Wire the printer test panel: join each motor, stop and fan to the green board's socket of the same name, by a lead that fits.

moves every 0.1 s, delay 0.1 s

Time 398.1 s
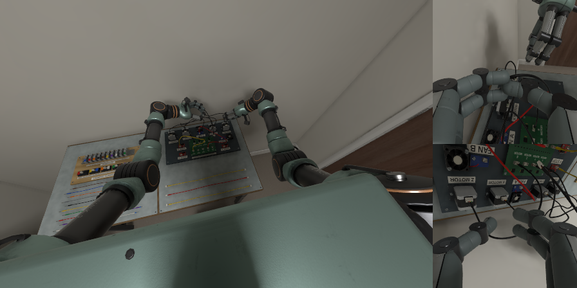C559 R517658384440578516426453452019t500482646i512518647m488517647e563615295 L484643386581541543542512410000t500505629i512497630m488497631e443605282

R506487499501491502500 L501497500485492494500
R506487499502491502500 L501497500484492494500
R506486499502491503500 L501497500485492494500
R507486499502491503500 L501497500485492494500
R506486499502491503500 L501497500485492494500
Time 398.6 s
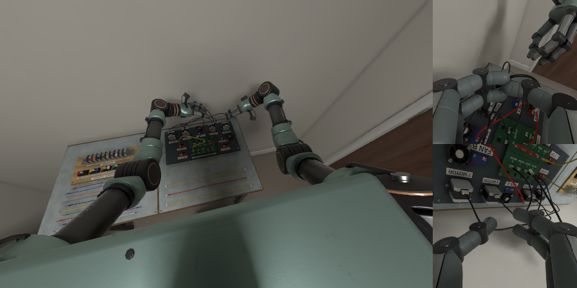C559 R520652384435575507437451440019t500482646i512518647m488517647e566611300 L485642386579544542553483417000t500505629i512497631m488497631e444604282

R506485499502491503500 L501496500484492494500
R506485498502491504500 L500497500485491494500
R506485499503492504500 L500497499486492495500
R504490498502495502500 L500498498491495497500
hold
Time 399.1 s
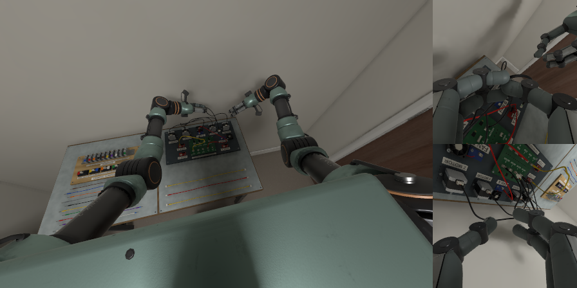C559 R523645384430571500450450429019t500482646i512518647m488517646e569607304 L485641387578547541561457433000t500505629i512497631m488497631e445603283

R500498498500499500500
hold
hold
hold
hold
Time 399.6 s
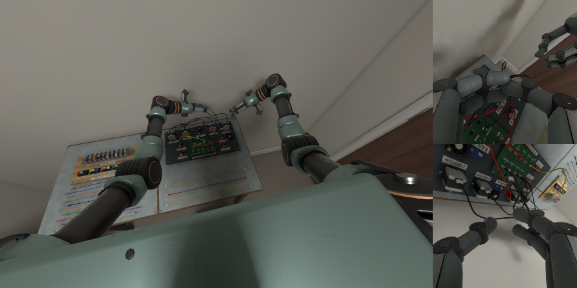C559 R524644384430571499451450428019t500482646i512518647m488517647e569607305 L485641387578547541561456434000t500505629i512497631m488497631e445603283

R499499498
R498500498
hold
R499499498
hold
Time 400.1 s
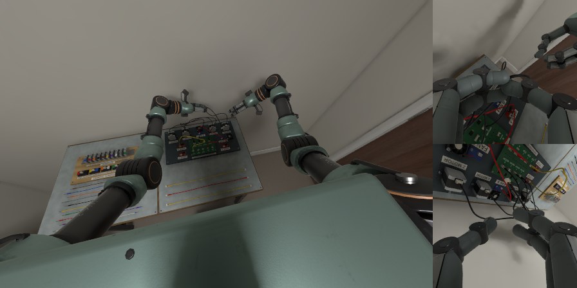C559 R523645384430571499451450428019t500482646i512518647m488517646e569607305 L485641387578547541561456434000t500505629i512497631m488497631e445603283

hold
hold
hold
hold
hold
